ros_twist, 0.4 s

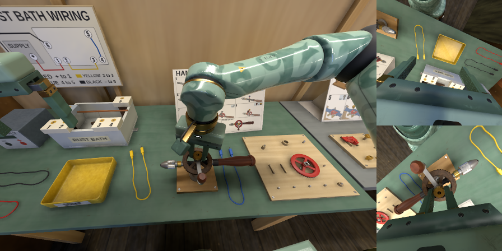R 373 -87 149, 0 1 -100, 49 87 0, 26. L 408 238 299, 0 0 -100, 0 100 0, 110. Base. Head -12 44. Camera 168 -17 475, 70 -14 -70, -20 -98 0

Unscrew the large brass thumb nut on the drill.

right_twist: {linear: {x: 0.001, y: 0.001, z: 0.001}, angular: {x: -0.01, y: -0.01, z: 1.93}}
right_gripper: {position: 0.036}
left_twist: {linear: {x: 0.000, y: 0.000, z: 0.000}, angular: {x: 0.00, y: 0.00, z: 0.00}}
left_gripper: {position: 0.110}
cmd_vel: {linear: {x: 0.000, y: 0.000}, angular: {z: 0.000}}
head: {pan: 0.00, tilt: 0.00}
